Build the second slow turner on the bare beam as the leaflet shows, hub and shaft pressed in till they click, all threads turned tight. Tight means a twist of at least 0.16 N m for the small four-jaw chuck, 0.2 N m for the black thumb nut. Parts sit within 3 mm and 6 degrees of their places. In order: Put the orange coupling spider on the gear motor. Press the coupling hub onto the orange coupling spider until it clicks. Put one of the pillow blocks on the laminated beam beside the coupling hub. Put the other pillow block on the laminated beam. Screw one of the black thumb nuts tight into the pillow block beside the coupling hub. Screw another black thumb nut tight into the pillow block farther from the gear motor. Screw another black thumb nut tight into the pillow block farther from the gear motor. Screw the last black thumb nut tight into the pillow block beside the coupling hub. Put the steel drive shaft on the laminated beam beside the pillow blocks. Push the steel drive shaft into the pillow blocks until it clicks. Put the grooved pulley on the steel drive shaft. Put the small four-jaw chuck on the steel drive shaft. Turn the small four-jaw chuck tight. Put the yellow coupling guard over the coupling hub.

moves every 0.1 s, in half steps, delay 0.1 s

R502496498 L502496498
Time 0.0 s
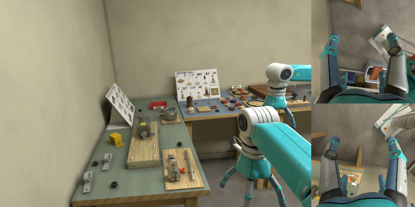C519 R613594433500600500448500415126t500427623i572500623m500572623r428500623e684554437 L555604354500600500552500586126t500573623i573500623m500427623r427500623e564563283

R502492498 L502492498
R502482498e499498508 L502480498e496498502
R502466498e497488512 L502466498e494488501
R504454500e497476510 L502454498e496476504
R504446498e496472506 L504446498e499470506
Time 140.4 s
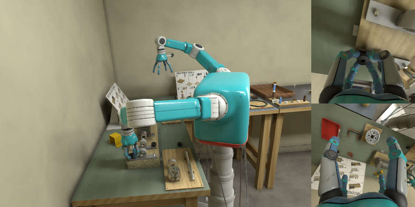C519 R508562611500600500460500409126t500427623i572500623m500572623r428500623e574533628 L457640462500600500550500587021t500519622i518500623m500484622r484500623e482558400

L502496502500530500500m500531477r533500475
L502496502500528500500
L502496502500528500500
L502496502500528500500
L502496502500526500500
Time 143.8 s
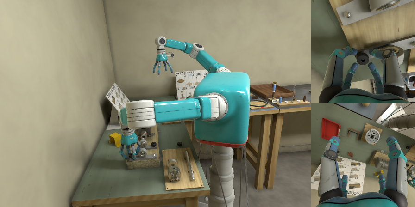C519 R508562611500600500460500409126t500427623i572500623m500572623r428500623e574533628 L457639462500600500587500549041t500527623i527500623m500473623r473500623e482558399

L502472498
L502450500e511476493
L502430500e515468491
L502416498e517468491
L502414498e517468491
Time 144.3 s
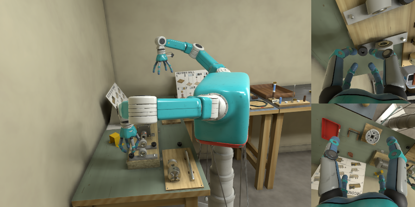C519 R508562611500600500460500409126t500427623i572500623m500572623r428500623e574533628 L457630462500600500587500549041t500527623i527500623m500473623r473500623e484554398

L502424500e512476495
L502444500
L502464500
hold
L500494498
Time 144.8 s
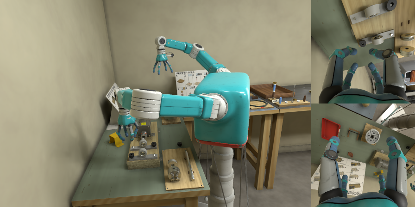C519 R508562611500600500460500409126t500427623i572500623m500572623r428500623e574533628 L457613462500600500587500549041t500527623i527500623m500473623r473500623e487548397

hold
hold
B500500502
B500500510
B500500523
B500500538
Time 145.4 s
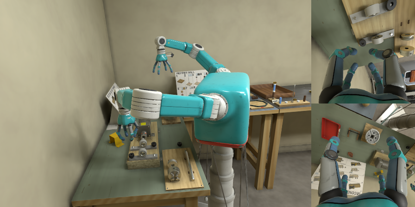C519 R507562611500600500460500408126t500427623i572500623m500572623r428500623e573533628 L457613462500600500587500549041t500527623i527500623m500473623r473500623e488548396

R500496496 B500502549
L502498498 B500503558
L500498498 B500505566
R500498498 B500506572
L502498498 B500509573
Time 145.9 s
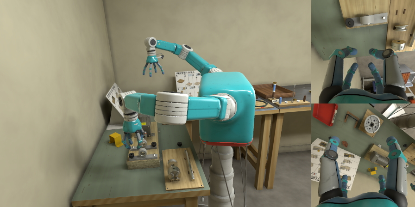C519 R488562596500600500478500402126t500427623i572500623m500572623r428500623e549533626 L467613440500600500576500565041t500527623i527500623m500473623r473500623e510548382

B500512572
B500514569
B500516562
B499519552
B498521542
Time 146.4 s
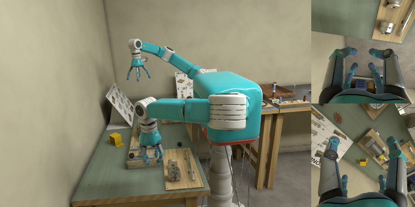C519 R465562568500600500506500400126t500427623i572500623m500572623r428500623e516533614 L488613413500600500555500583041t500527623i527500623m500473623r473500623e545548369

L500496502 B498523537
B498524529
R504498500 B499525516
hold
hold
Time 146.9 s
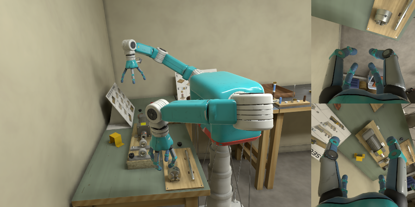C519 R459562557500600500516500401126t500427623i572500623m500572623r428500623e505533608 L497613405500600500547500588041t500527623i527500623m500473623r473500623e558548367

hold
L500498500
R500498502
hold
hold
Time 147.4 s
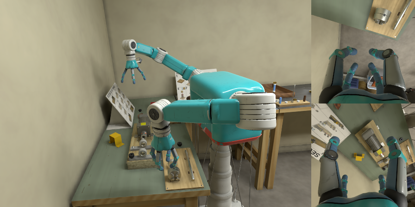C519 R459562557500600500516500401126t500427623i572500623m500572623r428500623e505533608 L498613405500600500546500589041t500527623i527500623m500473623r473500623e560548367

R504496500
hold
L502498502 B500500500
L506502521500502500500
L516506544500504500500
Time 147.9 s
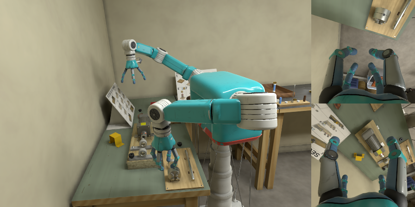C519 R459562556500600500517500401126t500427623i572500623m500572623r428500623e505533608 L499613404500600500546500589041t500527623i527500623m500473623r473500623e561548367

R503496506 L512514571500506500500
R499500508500502500500 L509520587500508500500
L521520602500510500500
L533522611500510502500e435496537
R502496496 L533524613500508502500e426496548
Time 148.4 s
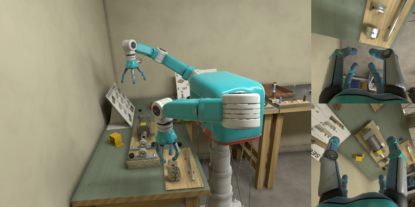C519 R459562558500600500516500401126t500427623i572500623m500572623r428500623e506533609 L501617421500600500550500586041t500527623i527500623m500472623r473500623e550549371

R496500496500498500500 L528526615500508500500e419502557
R496500496 L528528615502510500500e416508569
L528526617502510500500e415512583
L530524619502510500500e418512593
L528524619502510500500
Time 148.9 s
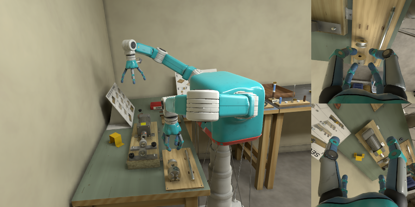C519 R459562557500600500516500401126t500427623i572500623m500572623r428500623e505533608 L510625455500600499559500581041t500527623i527500623m500473623r473500623e528550388

L528526617500510500500
L528526617500508500500
L528524617502508500500
L529524613502510500500e468520618
L526528599502510502500
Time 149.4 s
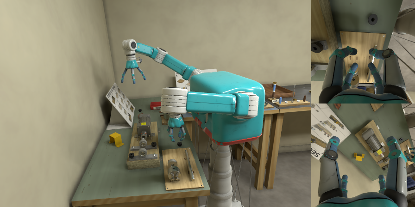C519 R459562557499600500516500401126t500427623i572500623m500572623r428500623e505533608 L518632487501600500565500576041t500527623i527500623m500473623r473500623e511555419

L521532580
L512532549500504500500
L506532523
L503520506
L502506500
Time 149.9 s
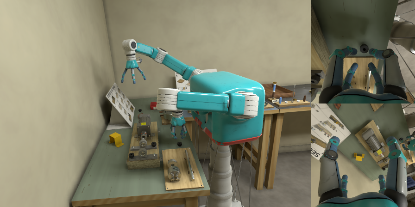C519 R459562557499600500516500401126t500427623i572500623m500572623r428500623e505533608 L522640504500600499570500572041t500527623i527500623m500473623r473500623e507561439

hold
hold
hold
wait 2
L504514500
L506530501
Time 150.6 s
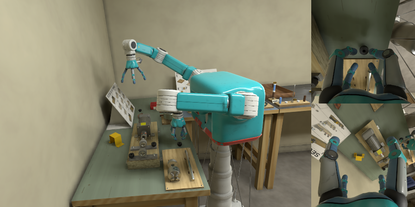C519 R459562557500600500516500401126t500427623i572500623m500572623r428500623e505533608 L522643505500600500570500572041t500527623i527500623m500473623r473500623e507562439

L504540500
L502542500
L502534500
L504522500
L502510500
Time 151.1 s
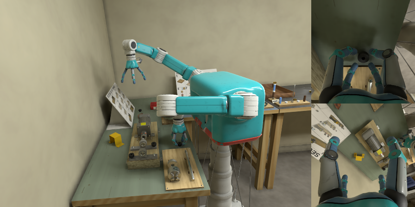C519 R459562557500600500516500401126t500427623i572500623m500572623r428500623e505533608 L523652505500600500570500572041t500527623i527500623m500473623r473500623e507569441

hold
hold
hold
Lt500492500i492500500m500507500r509500500
Lt500488500i488500500m500511500r512500500
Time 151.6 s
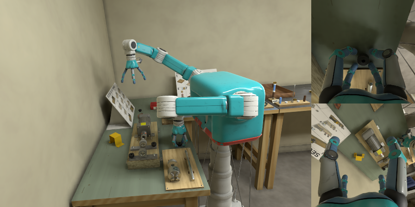C519 R459562557500600500516500401126t500427623i572500623m500572623r428500623e505533608 L523654505500600500570500572041t500527623i527500623m500473623r473500623e507570441

Lt500489500i488500500m500511500r512500500
Lt500495500i495500500m500504501r506500500
Lt500497498i495500498m500504498r505500497
Lt500490495i486500493m500514493r515500492
Lt500484491i478500487m500522487r523500486
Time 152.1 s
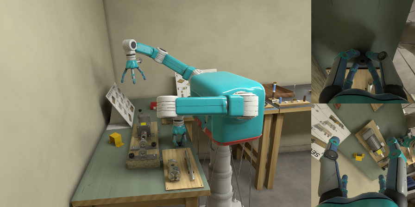C519 R459562557499600500516500401126t500427623i572500623m500572623r428500623e505533608 L523654505500600500570500572024t500517624i519500624m500480624r482500624e507570441

Lt500483490i476500485m500524486r524500485
Lm500523487r524500486
Lt500484491i477500486
L502498500
hold
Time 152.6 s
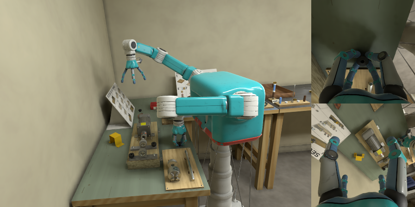C519 R459562557500600500516500401126t500427623i572500623m500572623r428500623e505533608 L523654505500600500570500572021t500516623i517500623m500481622r483500623e507570441

hold
L500478498
L495458492
L478446472
L462446451
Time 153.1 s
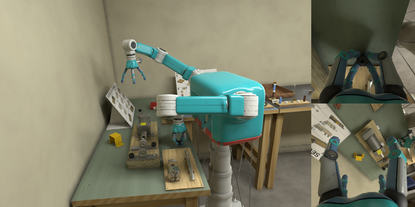C519 R459562557500600500516500401126t500427623i572500623m500572623r428500623e505533608 L523651504500600500570500572021t500516623i517500623m500481622r483500623e507567439

L445450433
L433456420
L429458416e522472410
L431458416e527470416
L431456416500500500500
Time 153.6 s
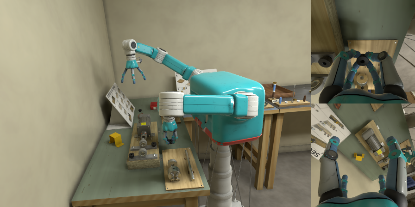C519 R459562557500600500516500401126t500427623i572500623m500572623r428500623e505533608 L507638486500600500570500572021t500516623i517500623m500481622r483500623e510558418

L433458418
L442464427
L451474440
L467494459
L482510478
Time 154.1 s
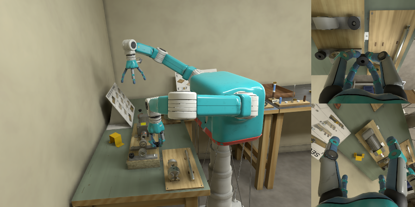C519 R459562557500600500516500401126t500427623i572500623m500572623r428500623e505533608 L491629467500600500570500572021t500516623i517500623m500481622r483500623e517554401

L493510491
hold
hold
hold
hold
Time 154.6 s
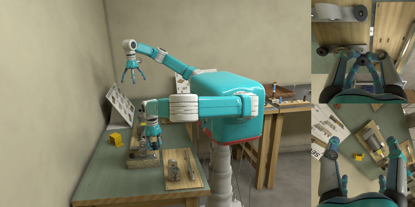C519 R459562557500600500516500401126t500427623i572500623m500572623r428500623e505533608 L487630463500600500570500572021t500516623i517500623m500481622r483500623e518556400

hold
hold
L502502502
L500512504
L500518504
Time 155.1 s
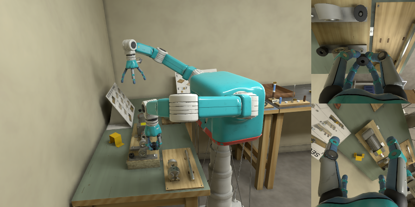C519 R459562557500600500516500401126t500427623i572500623m500572623r428500623e505533608 L487630463500600500570500572021t500516623i517500623m500481622r483500623e518556400

L500518504
L500514502
L500512500
L502508500
L502506500
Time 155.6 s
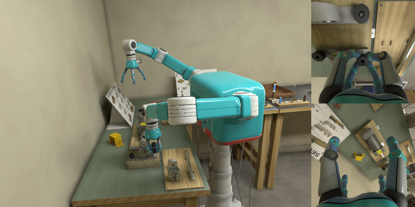C519 R459562557500600500516500401126t500427623i572500623m500572623r428500623e505533608 L486635463500600500570500572021t500516623i517500623m500481622r483500623e517559401

L502504500
L502502500
L502502500
L502504500
L502504500
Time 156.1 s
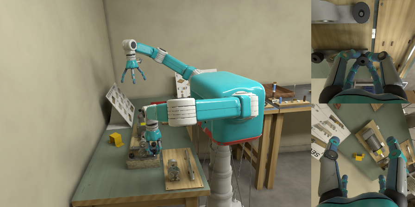C519 R459562557500600500516500401126t500427623i572500623m500572623r428500623e505533608 L486637463500600500570500572021t500516623i517500623m500481622r483500623e516560401

hold
hold
hold
hold
Li477499487m500523487r523499487
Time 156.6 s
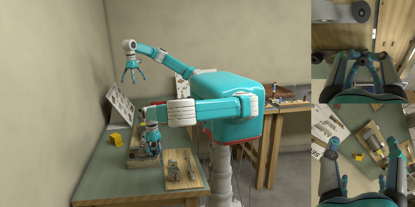C519 R459562557500600500516500401126t500427623i572500623m500572623r428500623e505533608 L486638463500600500570500572021t500516623i517500623m500481622r483500623e516560401

L504498502
hold
hold
Lt500492496i488500494m500512494r512500494
Lt500501500i499500500m500501500r501500500
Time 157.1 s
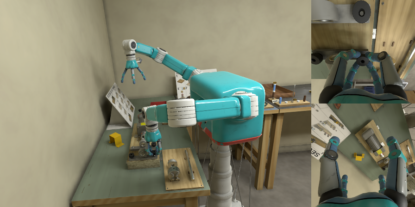C519 R459562557500600500516500401126t500427623i572500623m500572623r428500623e505533608 L486638463500600500570500572021t500516623i517500623m500481622r483500623e516560401

Lt500502500i501500500m500499500r499500500
L502498500t500503500i502500500m500498500r498500500
Li502500499r498500499
hold
Lr499500500
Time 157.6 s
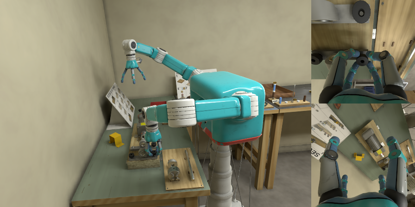C519 R459562557500600500516500401126t500427623i572500623m500572623r428500623e505533608 L486638463500600500570500572027t500519623i520500623m500478623r480500623e516560401

hold
L512498499
L530498499i499500500
L527498508
L506498525
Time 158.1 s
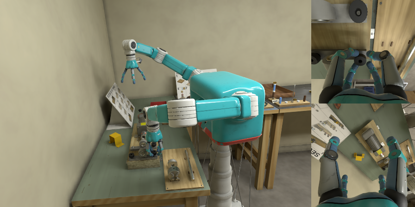C519 R459562557500600500516500401126t500427623i572500623m500572623r428500623e505533608 L488638463499600500569500572031t500519623i524500623m500475624r479500623e517560400

L484496529500500498500i495500499m500507498
L468496519i498500500m500511497
L468498499m500514496
L474498478m500512496r503500499
L483498464r509500498
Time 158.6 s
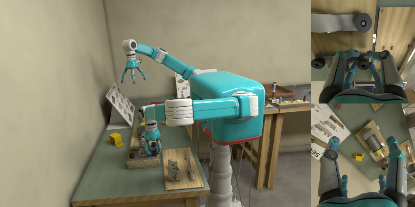C519 R459562557499600500516500401126t500427623i572500623m500572623r428500623e505533608 L485638467501600500569499572029t500520623i520500623m500477623r472500625e515561404

L499500462m500501500r511500497
L519500467m500498502r509500497
L534500475t500491498r506500498
L537500495t500489497m500498501r499500500
L535500519t500491497i493500498
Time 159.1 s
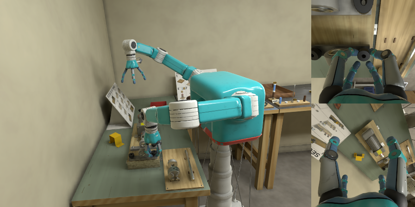C519 R459562557499600500516500401126t500427623i572500623m500572623r428500623e505533608 L486638459500600501569500572030t500524624i527500625m500481622r482500622e518561398

L525500536t500497498i487500496r497500501
L503498540t500502500i484500495
L479498532i486500496
L464498523i491500497m500510497
L466500503i500500501m500514496e495502510
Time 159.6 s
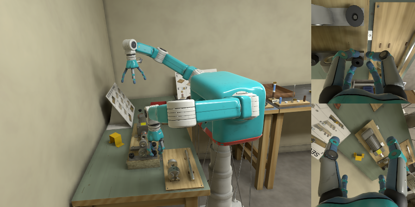C519 R460562556499600500516500401126t500427623i572500623m500572623r428500623e505533608 L488638465500600500569500573036t500518622i518500622m500469625r480500623e515561403

L476496480i504500501m500512496
R502496498 L485496465i505500502m500509498r509500498
L499498462m500501500r511500497
L517500467m500497501r509500497
L534500475t500492498i501500500
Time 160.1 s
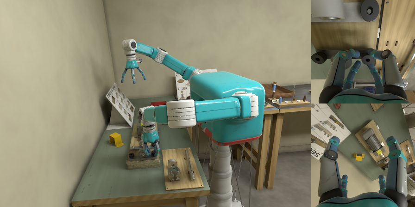C519 R459562557500600500516500401126t500427623i572500623m500572623r428500623e505533608 L483638462500600501569499572029t500527624i520500623m500484621r478500623e516561401

L537500495t500489497m500497501r499500500
L535502519t500491497i493500498
L525502536t500497499i487500497
L503498540t500502501i484500496
L479498532t500503501i486500496r499500501
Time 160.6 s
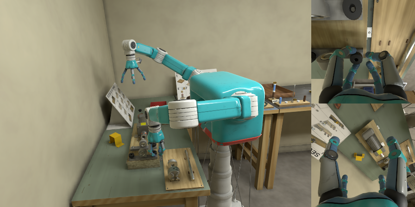C519 R459562557500600500516500401126t500427623i572500623m500572623r428500623e505533608 L490638462500600501569500572024t500517622i530500625m500479623r481500622e517560400

L464498523i491500497m500510498
L468500503i500500499m500514496
L476496480i504500501m500512496
L485498465i505500502m500509497r509500498
L497498462m500503499r511500497
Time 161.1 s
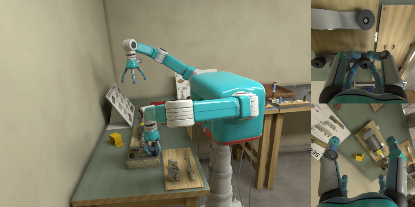C519 R460562557499600500516500401126t500427623i572500623m500572623r428500623e505533608 L484638465501600500569500572025t500519623i517500621m500481622r471500625e515562403

L517500467m500498501r509500497
L534500475t500492497i501500500m500496501r505500498
L537500493t500489497r499500500e507488493
L535502519t500491497m500497501
L525502538t500497499i487500497
